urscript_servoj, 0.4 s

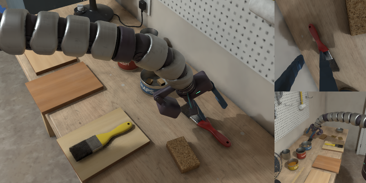R joints 13 30 6 4 6 15 -101, 835 -308 33, 47 -15 -87, -83 25 -49, 66. Torso joints 313. Camera 277 -734 806, 39 59 -71, 85 -53 2
servoj([0.2350, 0.5245, 0.1017, 0.0742, 0.0979, 0.2540, -1.7713])
rq_move(110)
set_torso([0.313])

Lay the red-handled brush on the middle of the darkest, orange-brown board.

servoj([0.2692, 0.5181, 0.0728, 0.0550, 0.0603, 0.3716, -1.8202])
